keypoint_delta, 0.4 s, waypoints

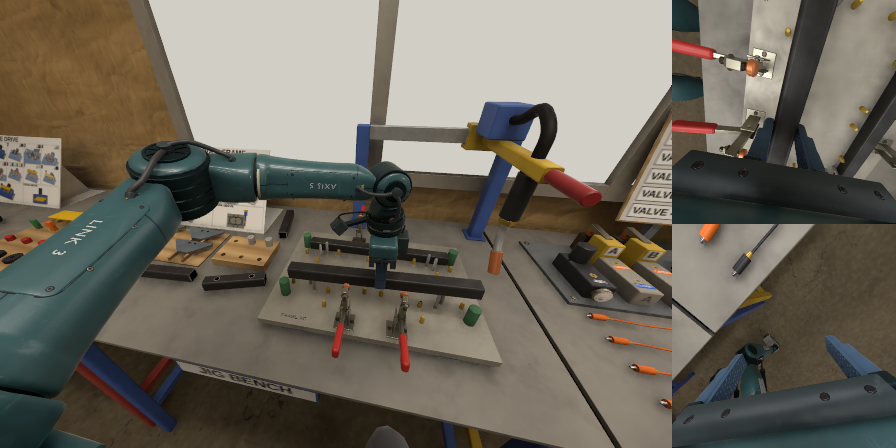R 517 392 -23, 0 100 1, 76 0 -65, 110. L 94 352 340, 4 100 -2, 19 1 98, 30. Base. Camera 465, 0 54 84, 100 0 0

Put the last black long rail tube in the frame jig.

R500500499500499501500499501 L499512498498500491502501513
